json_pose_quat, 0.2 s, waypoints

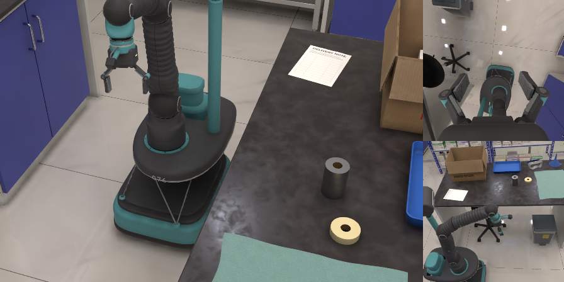R 498 73 104, 19 10 -98, 16 -98 -8, 96. Camera 1747 711 1082, -73 -23 -64, -30 95 1
{"arm": {"position": [0.498, 0.073, 0.104], "rotation": [0.045, -0.991, -0.074, -0.097], "gripper": 0.096}}

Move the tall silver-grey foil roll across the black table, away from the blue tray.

{"arm": {"position": [0.503, 0.127, 0.115], "rotation": [0.070, -0.982, -0.105, -0.142]}}
